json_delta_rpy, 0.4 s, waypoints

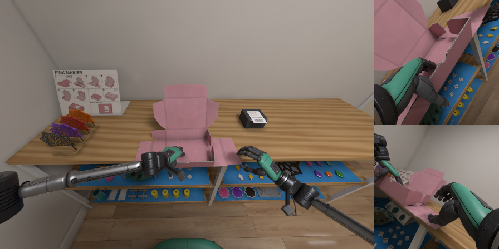R 424 -238 66, 56 64 -53, 46 29 84, 52, tips 15 13 124, 21 80 125, 4 80 125, -13 81 122, -27 83 109. L 438 49 10, 11 -4 -99, -88 45 -11, 96, tips 15 11 123, 21 -106 124, 4 -107 126, -13 -107 122, -28 -104 102. Base. Head 0 37. Camera 121 0 546, 74 0 -67, 0 -100 0

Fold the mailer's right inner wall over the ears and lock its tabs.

{"right": {"position": {"x": 20.1, "y": -6.2, "z": -59.0}, "rotation": {"roll": 3.7, "pitch": -2.9, "yaw": 4.9}, "thumb": {"thumb_x": 0.2, "thumb_y": 0.2, "thumb_z": 0.0}, "index": {"index_x": 0.0, "index_y": 0.1, "index_z": 0.0}, "ring": {"ring_x": 0.0, "ring_y": -0.6, "ring_z": 0.0}, "little": {"little_x": -0.1, "little_y": 0.1, "little_z": 0.0}}, "left": {"position": {"x": -2.1, "y": 1.1, "z": -8.8}, "rotation": {"roll": 0.8, "pitch": 2.2, "yaw": -0.1}, "thumb": {"thumb_x": 0.0, "thumb_y": -0.9, "thumb_z": 0.0}, "index": {"index_x": 0.0, "index_y": 0.1, "index_z": 0.4}, "middle": {"middle_x": 0.0, "middle_y": 6.0, "middle_z": 1.0}, "ring": {"ring_x": 0.0, "ring_y": -0.2, "ring_z": 0.0}, "little": {"little_x": 0.0, "little_y": -0.1, "little_z": -0.1}}, "head": {"pan": 0.1, "tilt": 0.0}}
